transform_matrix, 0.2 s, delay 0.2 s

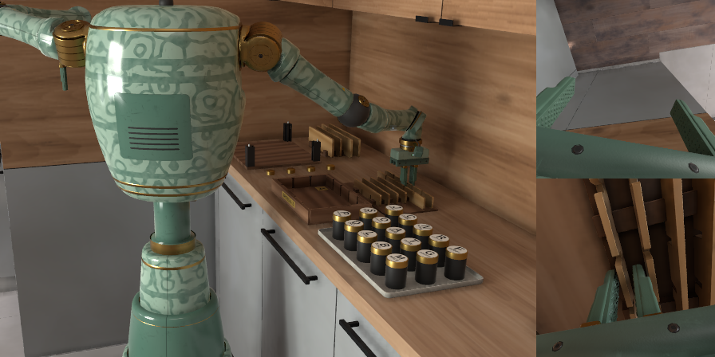R 320 -679 31, -1 -1 -100, -37 93 0, 18. L 425 369 303, 0 0 -100, 0 100 0, 110. Base. Camera -1687 -367 674, 95 6 -30, 7 -100 1
right matrix: -0.928 -0.372 -0.012 0.320 -0.372 0.928 -0.006 -0.679 0.013 -0.002 -1.000 0.031; gripper: 0.018
left matrix: -1.000 -0.001 0.000 0.425 -0.001 1.000 0.000 0.369 0.000 0.000 -1.000 0.303; gripper: 0.110
base: 0.000 0.000 0.000

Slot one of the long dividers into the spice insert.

right matrix: -0.928 -0.372 -0.003 0.321 -0.372 0.928 -0.006 -0.679 0.005 -0.005 -1.000 0.030; gripper: 0.000
left matrix: -1.000 -0.001 0.000 0.426 -0.001 1.000 0.000 0.369 0.000 0.000 -1.000 0.303
